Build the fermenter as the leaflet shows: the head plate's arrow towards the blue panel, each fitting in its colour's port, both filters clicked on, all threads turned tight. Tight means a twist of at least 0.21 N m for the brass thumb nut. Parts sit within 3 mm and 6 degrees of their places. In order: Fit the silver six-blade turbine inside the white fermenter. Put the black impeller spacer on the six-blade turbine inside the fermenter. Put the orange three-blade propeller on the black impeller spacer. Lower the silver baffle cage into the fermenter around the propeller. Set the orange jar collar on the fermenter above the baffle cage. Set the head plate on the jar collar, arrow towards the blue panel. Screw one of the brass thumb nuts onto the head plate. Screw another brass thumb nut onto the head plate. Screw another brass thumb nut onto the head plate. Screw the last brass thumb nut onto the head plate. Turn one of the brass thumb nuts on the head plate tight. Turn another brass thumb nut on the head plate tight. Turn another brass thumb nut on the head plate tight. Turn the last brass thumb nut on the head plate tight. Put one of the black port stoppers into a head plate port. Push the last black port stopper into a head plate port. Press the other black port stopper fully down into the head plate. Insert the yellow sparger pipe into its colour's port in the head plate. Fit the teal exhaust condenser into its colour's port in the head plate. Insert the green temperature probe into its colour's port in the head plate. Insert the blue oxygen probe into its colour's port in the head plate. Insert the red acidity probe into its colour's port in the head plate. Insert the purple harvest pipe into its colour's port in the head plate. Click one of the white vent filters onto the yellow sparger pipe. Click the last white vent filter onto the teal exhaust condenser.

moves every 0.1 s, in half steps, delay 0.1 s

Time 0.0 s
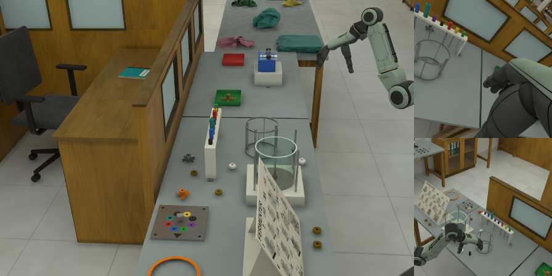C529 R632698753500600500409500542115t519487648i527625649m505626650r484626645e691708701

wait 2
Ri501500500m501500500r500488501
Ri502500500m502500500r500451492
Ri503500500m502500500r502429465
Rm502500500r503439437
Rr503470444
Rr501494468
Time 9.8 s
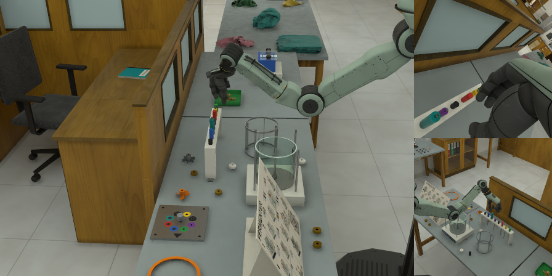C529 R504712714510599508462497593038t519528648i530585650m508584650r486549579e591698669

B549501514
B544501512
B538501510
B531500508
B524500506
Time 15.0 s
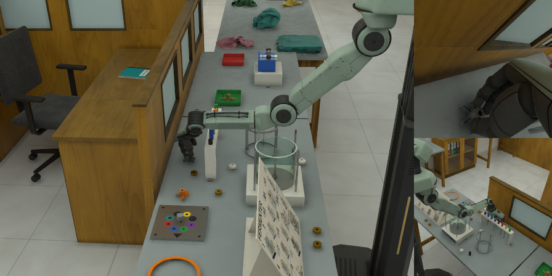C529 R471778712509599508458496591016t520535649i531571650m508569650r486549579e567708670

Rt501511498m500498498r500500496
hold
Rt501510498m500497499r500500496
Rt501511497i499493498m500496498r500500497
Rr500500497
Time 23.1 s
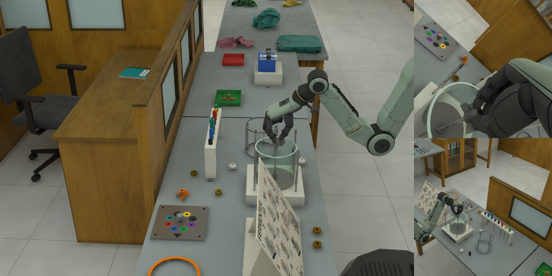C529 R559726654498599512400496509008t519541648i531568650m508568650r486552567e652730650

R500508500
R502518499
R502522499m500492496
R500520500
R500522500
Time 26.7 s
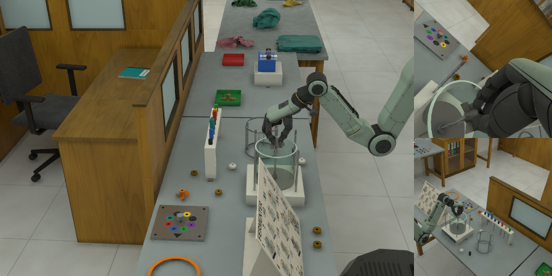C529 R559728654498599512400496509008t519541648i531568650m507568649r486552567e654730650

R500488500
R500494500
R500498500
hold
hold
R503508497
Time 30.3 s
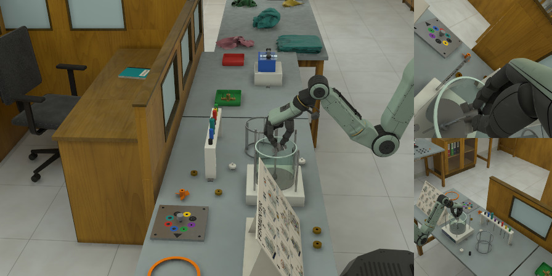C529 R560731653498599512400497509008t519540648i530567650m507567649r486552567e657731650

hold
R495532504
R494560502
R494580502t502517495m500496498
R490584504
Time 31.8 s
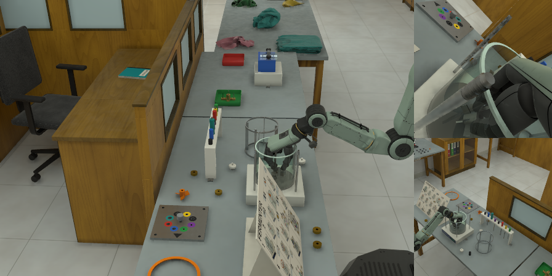C529 R560760654498599512400496509012t518531650i530562648m507563647r486552567e672735650

Rm500503500
Rt501501499i501505501m500505500
Rt501499499i501513502m500512502r500498504
Rt502499499i501518502m501515502r500497507
Rt502501498i500514501m501511501r500497509
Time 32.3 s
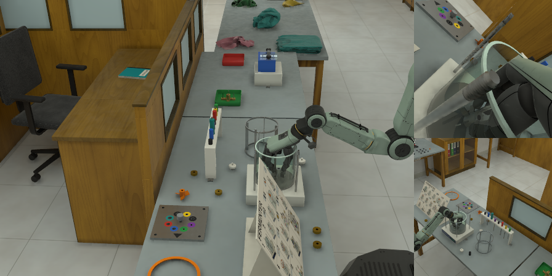C529 R560760654498599512400497509026t518527649i531571649m507572648r486551569e672735650

Rt501503499i500506501m501504501r500498507
Rt500503500i500500501r500500505
Rt500503500i500498500r500500503
Rt500503500r500500502
Rt500502500
Rr500500501
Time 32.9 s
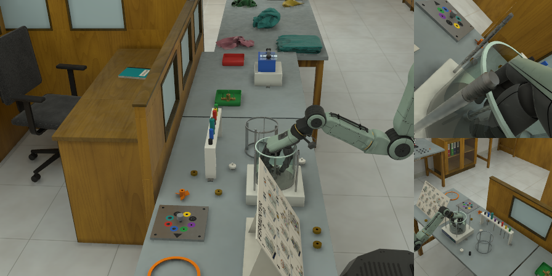C529 R560760654498599512400496509028t520532648i531579650m508579650r486548579e672735650

hold
hold
R500466500
R500432500
R500418500
R500420500
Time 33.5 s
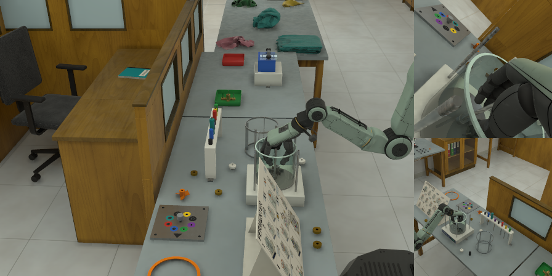C529 R560751654497599512400496509027t520533648i531579650m508579650r486548580e669734650

R498420501
R500424503499500498500
R499438514493500498500
R501450528487500501500
R500456537484500500500
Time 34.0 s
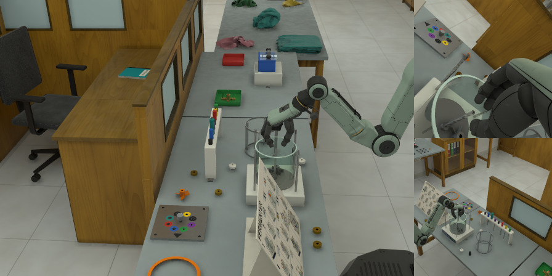C529 R560731656497600509400496509027t520533648i531579650m508579650r486548580e658731651

R502462536484500500500
R500476521
R501494507497500500500
hold
hold
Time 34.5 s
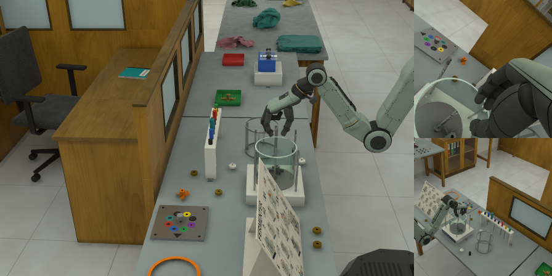C529 R560725661497600500400497509027t520533648i531579650m508579650r486548580e653730655

R500498500
R500490500e500490500
R499474498e500474500
R499458498e498460501
R500450500e496456501
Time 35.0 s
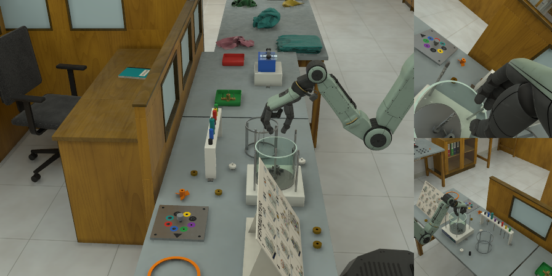C529 R560721661497600500400497509027t520533648i531579650m508579650r486548580e652727655

R501450502e496456501
R501456502e498458501
R500462500e503460500
R500472500e509462498
R500486500e510478499
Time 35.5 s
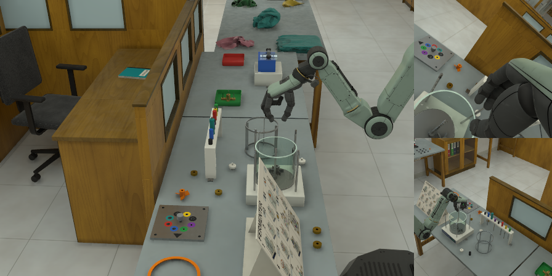C529 R560708661497600500401497509027t520533648i531579650m508579650r486548580e651715655

hold
hold
hold
hold
Ri500501500
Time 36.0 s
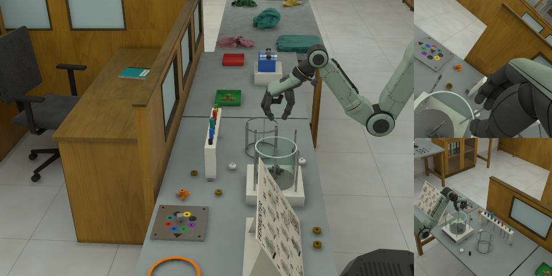C529 R560708661497600500401497509027t520533648i531579650m508579650r486548580e653712655

Rt499496501i499506502m500497498
Rt499483503i497521504m499483485
Rt500467502i495534502m498475465
Rt500461498i491537497m499476453
Rt501470496i493526495m500492460
Rm501498479
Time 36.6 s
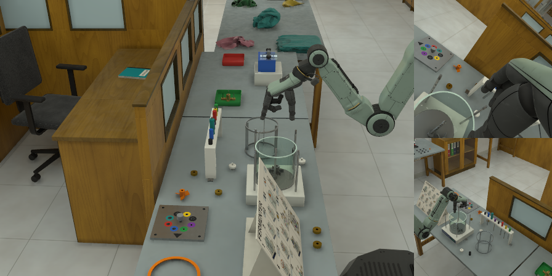C529 R560708661497600500401497509068t519498650i524617651m506552608r486548580e653712655

Ri497504498m501499492
Rm501499494
hold
hold
hold
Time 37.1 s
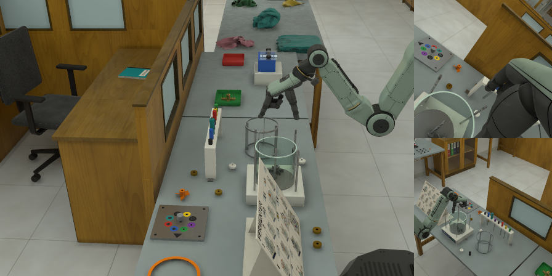C529 R560708661497600500401497509080t520487647i520620650m508552590r486548580e653712655

R500508497506504495500t500506501i499500500
R500518494512508492500t500509501i500497500
R500522494513510491500i500497500
R500522494513510491500t499506500i500497500
R500520494513510491500t500505500i500496500
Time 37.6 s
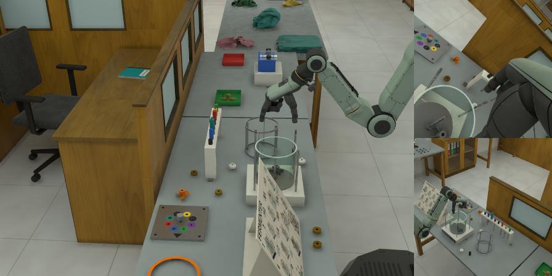C529 R560711661503600508401501515069t520496649i520616650m508552590r486548580e652712653

R502520496514510488500t500506500i500496500
R502522496514510488500t500506500i500496500
R499522496513510491500t500506500i500497500
R499522496513510491500t500506500i500497500
R502522496513510491500t500505500i500497500
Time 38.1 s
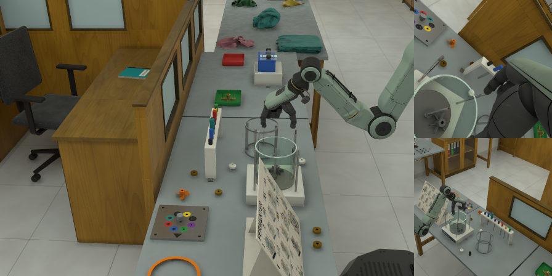C529 R561717660513597520404508526058t520504649i520611650m508552590r486548580e651711649

R502522496513510491500t500505500i500497500
R500522494513510491500t500505500i500497500
R499520496514510488500t500505500i500497500
R499520496514510488500t500504500i500497500
R499522496513510491500t500504500i500497500
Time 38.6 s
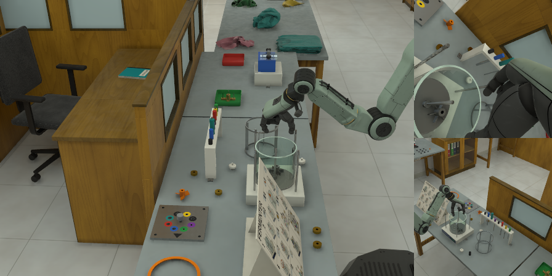C529 R561723659525592530408514536048t520512649i520606650m508552590r486548580e649710645

R500524497513510491500t500504500i500496500
R500522497513508491500t500504500
R502522496513508491500t500504500i500496500
R502522496512510489500t500503500i500496500
R499522496511510491500t500503500i500496500
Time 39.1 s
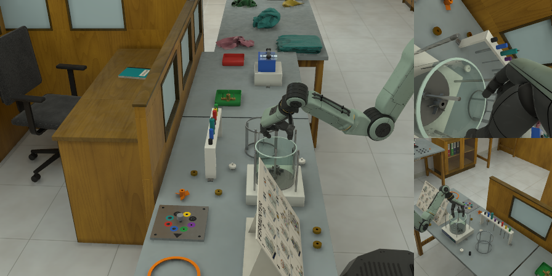C529 R562729659537585539413516546040t520517649i520601650m508552590r486548580e646709642

R499520498507506496500t500503500i500496500
R500520500t500503500i500496500
R501520502500500500500t500503500i500496500
R501518502t500503500i500495500
R503520503t500503500i500495500
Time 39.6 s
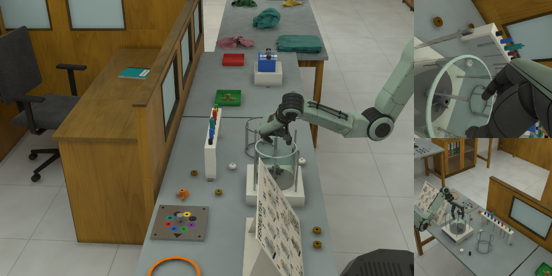C529 R562734659541582541416517551033t520521649i520595650m508552590r486548580e645708641

R501520504t500503500i500495500
R500520506t500503500i500494500
R501520507t500503500i500494500
R504522507t500503500i500494500
R502522506t500503500i500494500
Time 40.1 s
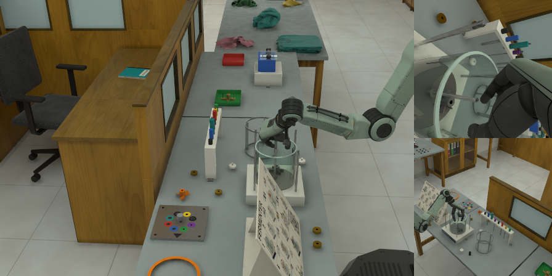C529 R563740660541582541416517551025t520526649i520587650m508552590r486548580e647709642

R501522507t500504500i500494500
R501524507t500504500i501494500
R502526506t500504500i501493500
R504528505t500504500i501493500
R503528503t499504500i500494500
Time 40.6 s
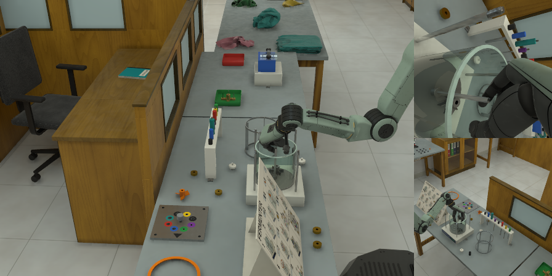C529 R563747662541582541416517551015t520531649i521577651m508552590r486548580e649710643

R500526503t499504500i500494500
R498524501t500504500i501494500
R500522500t500505500i501494500
R501520502t500505500i501493500
R500516500t500505500i500494500
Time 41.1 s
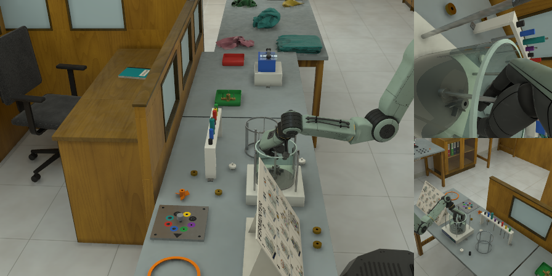C529 R563754662541582541416517551004t519537649i522568651m508552590r486548580e650711643

Rt500505500i500494499
R500502500t500505500
Rt500505500
Rt500505500
R500502500500498500500t500505500
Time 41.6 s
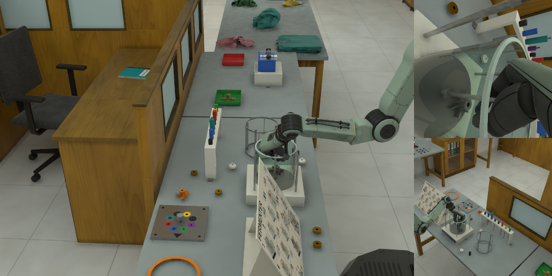C529 R563755662541582541415517551000t519544649i522562650m508552590r486548580e651711643

R497510500500492497500t500506500
R496518501502484493500t500503499i500498500
R497522503502480493500t501504498i501495499m500500498r500500498
R501522502502482496500t501504498m500500496r500500496
R501518502502490499500
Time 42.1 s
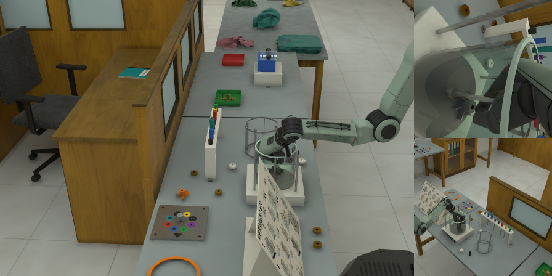C529 R562759663539580546411520540000t519547649i522562650m508552589r486548579e652712644

R501512502m500500496r500500497
R500510500500500500500m500500497r500501497
R500508500m500501497
R500506500t500505499i500497499
hold
R500504497497506503500
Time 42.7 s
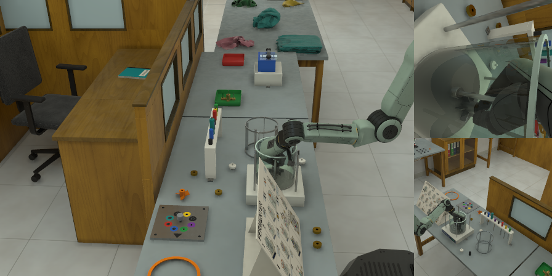C529 R562762663538579548410520538000t519546649i523561650m508553583r486549574e653712644

R499504496494514505500t501504498i501498499
R498504494492518509500
R498504491492520512500
R498504491491522514500t500504499
R498504491491524514500
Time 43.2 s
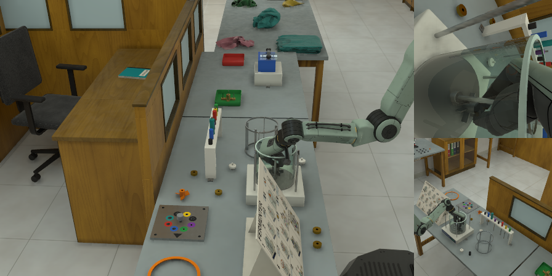C529 R562762662538584540414516548000t520546648i523561650m508553583r486549573e652712644

R498504491492524515500i500499500
R499504490492520515500
R499504490492518512500t500503499m500499499
R499504490495516510500
R499504493497508505500i501498499
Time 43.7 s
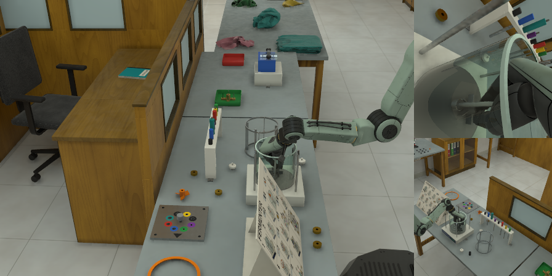C529 R562762660532591525423510564000t519547648i522562650m508553583r486549573e653712644

R498504494498502501500
R499498496502500499500
R497490497503500497500
R492490499505500496500t500498500i500503501m500500501r500500501
R487494501505500496500t500490500i498513501m500500503r500499504
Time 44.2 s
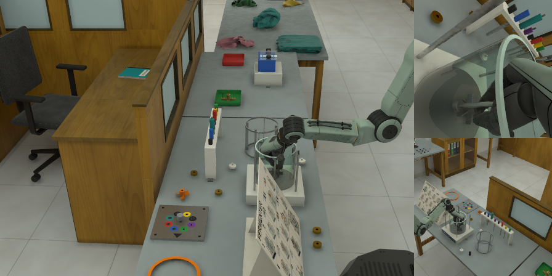C529 R562761659531592523426509566000t519547648i523562650m508553583r486549573e653712644

Rt500484500i498518500m500499504r500499506
Ri498516499m501500503
Rm501501503
Ri499504500m501502503
hold
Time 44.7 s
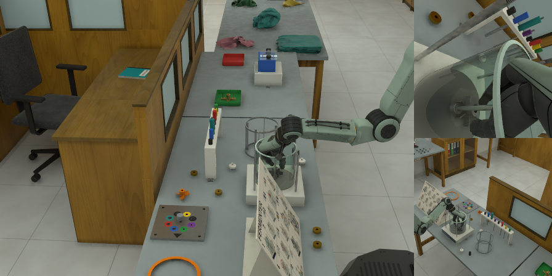C529 R560760659532591525426508566015t519531648i521581650m508551589r486548579e651711644

Rt500501500m500502501
R494502500502498496500
R493504501502488493500i500499500m500501499
R493506501505478490500t501505499i501495499m500500497r500500498
R496508501506476489500t501509498i501490498m500499496r500500496
